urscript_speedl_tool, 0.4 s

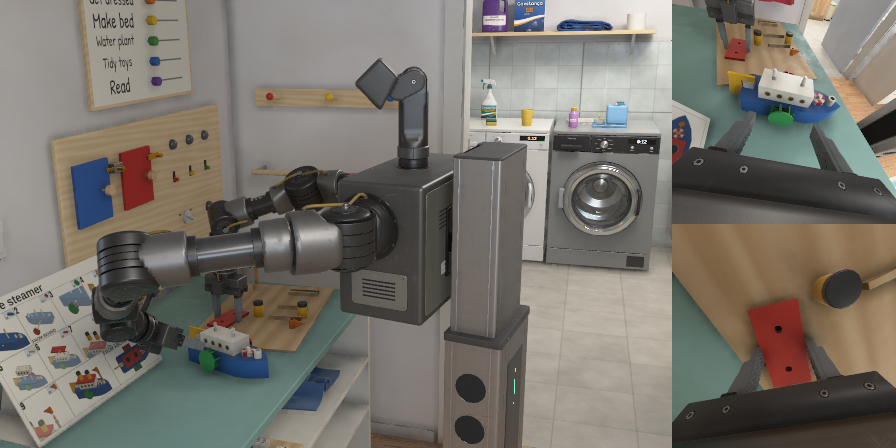R -314 770 1911, 0 100 0, 90 0 -44, 57. L -356 689 1561, 51 53 67, 80 0 -60, 76. Base. Camera 792, -1 26 97, 100 2 0

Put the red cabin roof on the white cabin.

speedl(in_tool([-0.005, 0.003, -0.067, 0.00, 0.00, -0.03]), a=5) # right
rq_move(146) # right
speedl(in_tool([0.000, 0.000, 0.000, 0.00, 0.00, 0.00]), a=5) # left
rq_move(78) # left
set_base([0.000, 0.000, 0.000])
